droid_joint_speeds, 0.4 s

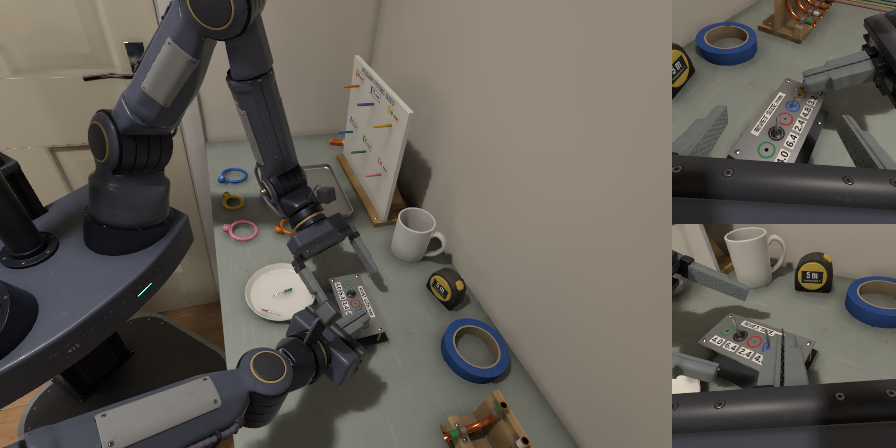R joints 10 76 46 83 13 10 86, 565 175 67, 24 90 -37, 97 -25 0, 1. L joints -11 38 -39 128 132 55 14, 514 231 71, 82 -31 -47, -36 -93 0, 110. Torso joints 465. Camera 645 -166 591, -29 68 -67, 88 47 9

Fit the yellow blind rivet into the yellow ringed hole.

[0.00, 0.01, 0.00, -0.02, 0.00, 0.01, 0.00, 0.96, 0.00, 0.00, 0.00, 0.00, 0.00, 0.00, 0.00, 0.00, 0.000]
